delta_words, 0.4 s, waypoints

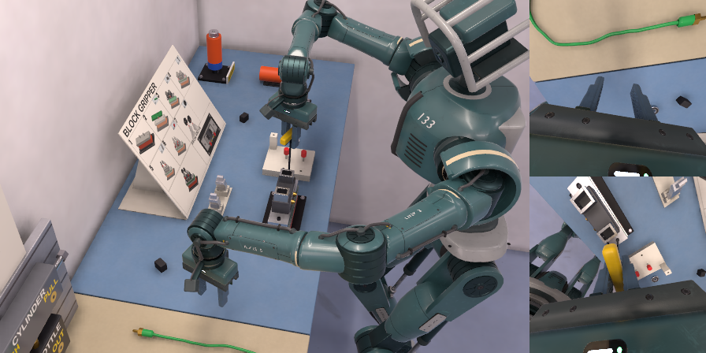R 80 948 1172, 0 100 0, -83 0 55, 15. L -95 1070 795, 1 100 0, -84 1 55, 46. Base. Camera 1161, 1 67 74, 100 -2 0

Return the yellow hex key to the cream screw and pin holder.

R left 12 up 25 away 68 cw 23 close 15 L right 0 B500500500
